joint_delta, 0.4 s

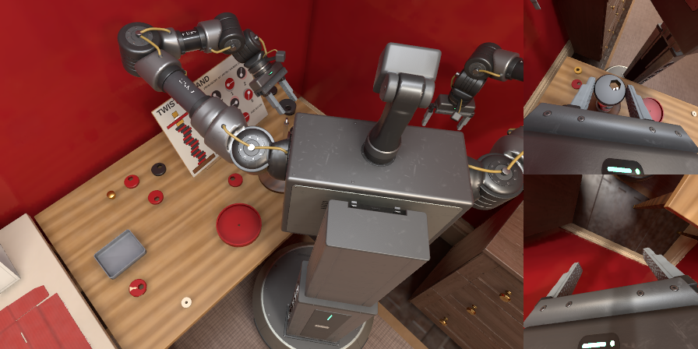R joints 99 44 -113 104 -72 2 150, 504 -329 187, 0 0 -100, 0 100 0, 110. L joints 116 60 -116 126 -43 44 -127, 359 212 358, -35 -65 -67, -88 47 0, 54. Torso joints 745. Base. Camera -400 162 1210, 50 9 -86, 16 -99 -1

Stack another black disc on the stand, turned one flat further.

R500500500501500499501500 L483509498526503478493490 B500500500
